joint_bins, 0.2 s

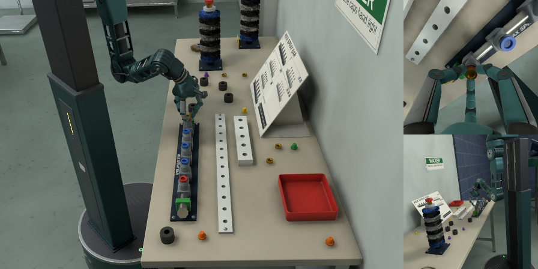R joints 86 -4 125 35 -98 131, 163 -284 103, 0 0 -100, -91 42 0, 22, tips 0 -18 153, 17 10 153, -18 10 152. Torso joints 735. Base. Camera -594 -1270 895, 52 63 -58, 75 -66 -3

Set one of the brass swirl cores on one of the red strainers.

128 129 131 128 125 130 53 128 124 128 131 130 128 125 130 128 128 128 128 128
